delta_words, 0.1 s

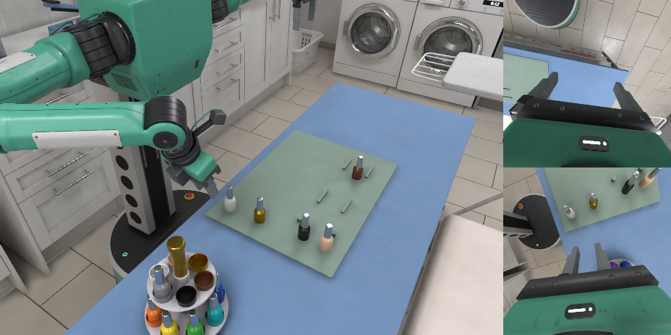R -92 533 617, 24 93 28, 76 0 -65, 30. L 181 411 1345, 1 100 0, 52 0 85, 110. Base. Camera 721, 0 61 79, 100 -1 0

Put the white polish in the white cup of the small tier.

R right 16 down 26 away 49 cw 1 L tipaway 0 B500500500
